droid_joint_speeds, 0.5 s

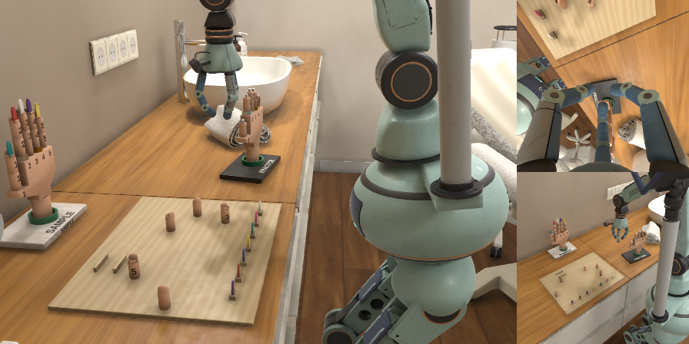R joints -1 2 119 -1 50 54, 367 7 197, 0 -1 -100, 61 -79 1, 27, tips 0 -23 146, 18 10 146, -19 11 146. Torso joints 272. Base. Camera 150 1108 482, 12 -93 -36, -99 -12 -1

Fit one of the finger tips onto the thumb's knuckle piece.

[-0.45, 0.35, -0.18, -0.09, -0.17, -1.43, 0.80, 0.000, 0.000, 0.000, 0.000, 0.000, 0.000, 0.000, 0.000, 0.000, 0.000, 0.000, 0.000, 0.000]
